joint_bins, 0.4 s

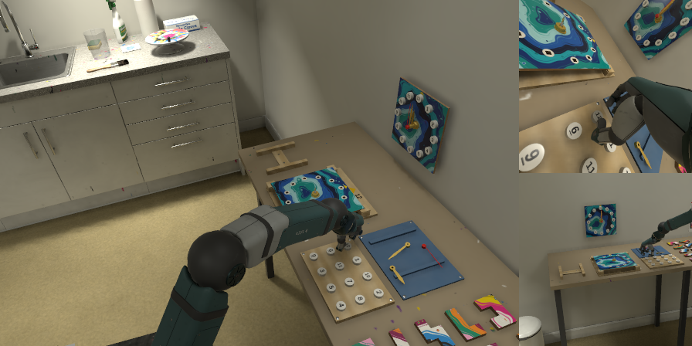R joints 61 30 88 24 -1, 383 -578 21, 0 0 -100, 49 -87 0, 17, tips 17 25 106, 17 69 107, 6 43 73. Torso joints 423. Base. Camera -283 -183 872, 77 -19 -61, -30 -95 -9

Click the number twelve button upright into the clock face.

128 133 132 119 128 47 129 128 128 128 128 128 128 128 128 128 128 128 128
